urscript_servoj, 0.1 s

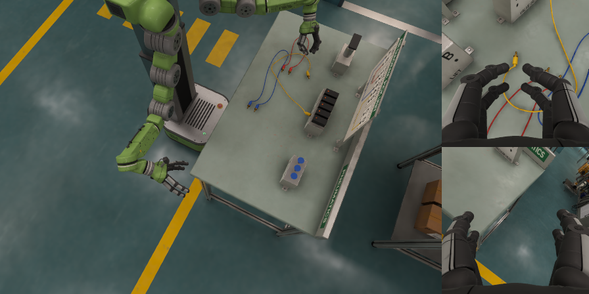R joints 83 19 6 88 118 -142 41, 342 -589 131, 81 24 -53, 50 -75 43, 126, tips 18 -74 147, 18 74 147, -18 74 147, -18 -74 147. L joints 30 -6 75 32 77 -113 51, 582 298 108, 41 -51 -76, -78 -63 0, 20, tips 18 18 147, 18 -18 147, -18 -18 146, -18 18 147. Torso joints 747. Base. Camera 615 -755 1361, -15 28 -95, 89 46 -1
servoj([1.4452, 0.3370, 0.1120, 1.5293, 2.0551, -2.4721, 0.7102]) # right
rq_move(0) # right
set_thumb([0.018, -0.074, 0.147]) # right
set_index([0.018, 0.074, 0.147]) # right
set_middle([-0.018, 0.074, 0.147]) # right
set_ring([-0.018, -0.074, 0.147]) # right
servoj([0.5213, -0.1119, 1.3103, 0.5612, 1.3440, -1.9655, 0.8871]) # left
rq_move(215) # left
set_thumb([0.018, 0.018, 0.147]) # left
set_index([0.018, -0.018, 0.147]) # left
set_middle([-0.018, -0.018, 0.146]) # left
set_ring([-0.018, 0.018, 0.147]) # left
set_torso([0.747])
set_base([0.000, 0.000, 0.0000])

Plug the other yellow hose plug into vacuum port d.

servoj([0.5210, -0.1109, 1.3057, 0.5626, 1.3360, -1.9601, 0.8838]) # left
rq_move(214) # left
set_index([0.018, -0.017, 0.146]) # left
set_middle([-0.018, -0.018, 0.147]) # left
set_ring([-0.018, 0.019, 0.147]) # left
set_base([0.000, 0.000, -0.0001])
